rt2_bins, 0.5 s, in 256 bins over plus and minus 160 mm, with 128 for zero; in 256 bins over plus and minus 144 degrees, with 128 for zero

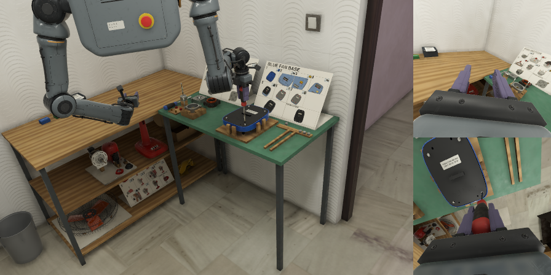R 303 -435 233, 0 0 -100, -90 -44 0, 30. L 458 118 272, 99 -8 -6, -8 -100 0, 50. Base. Camera -1214 -107 933, 86 -7 -51, -14 -98 -11

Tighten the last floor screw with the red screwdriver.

0 129 128 135 128 128 139 254 128 128 128 128 128 128 120 128 128 128
